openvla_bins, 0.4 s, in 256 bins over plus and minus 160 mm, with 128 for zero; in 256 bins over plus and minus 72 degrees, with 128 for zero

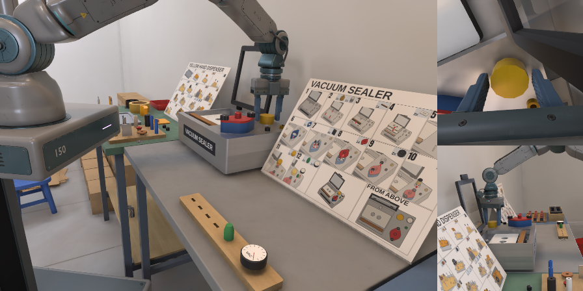R 156 -93 916, -3 94 33, 98 -3 18, 57. Camera 337, 3 -95 -32

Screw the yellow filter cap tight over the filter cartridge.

128 128 129 129 97 118 39
